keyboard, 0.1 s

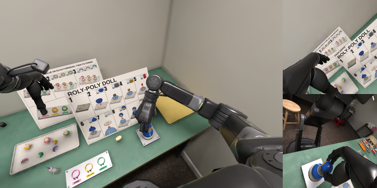R 30 563 306, 0 100 0, -43 0 -90, 31, tips 15 24 124, 24 70 125, 6 69 125, -10 43 56, -22 42 51. L -327 332 284, 0 100 0, 32 0 -95, 96, tips 15 12 123, 21 -106 124, 4 -106 125, -13 -107 122, -28 -104 102. Base. Camera 674, 0 74 67, 100 0 0

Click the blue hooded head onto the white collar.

R> f2 x14
